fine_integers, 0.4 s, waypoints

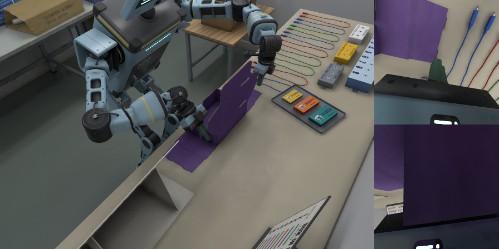R 584 -204 36, 70 0 -72, 0 100 0, 2. L 604 186 54, -11 -1 -99, 0 100 -1, 0. Base. Camera 1027 -837 913, -46 53 -72, 80 60 -7
58386,-20414,3560,2,23699,-22,227,60365,18643,5368,58,-30324,126,0,0,0,0

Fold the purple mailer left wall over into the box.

58396,-20445,2919,-22,23704,-95,0,60845,19929,988,43,-31359,204,12,-1,-2,0
